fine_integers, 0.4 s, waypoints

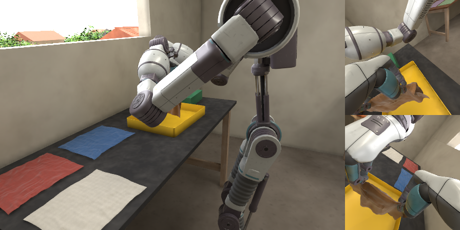R 562 -292 252, 0 1 -100, 25 97 1, 0, tips 21 37 153, 26 57 153, 6 55 152. L 408 -254 252, 1 2 -100, 25 97 2, 0, tips 20 -48 152, 28 -64 155, 6 -56 152. Base. Camera 22 1040 565, 28 -90 -35, -96 -29 -3
56152,-29223,25222,3912,31150,85,0,2055,3740,15256,2641,5686,15269,623,5546,15233,40795,-25377,25181,3911,31138,260,0,1994,-4755,15203,2786,-6402,15460,649,-5627,15234,0,0,0

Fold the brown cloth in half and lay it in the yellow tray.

55852,-31258,22712,3932,31141,37,0,2357,5950,14580,2834,4447,14719,657,5230,15062,40479,-27354,22663,3886,31101,191,22,2415,-6722,14450,2866,-4821,14780,613,-5287,15085,-3,-10,0
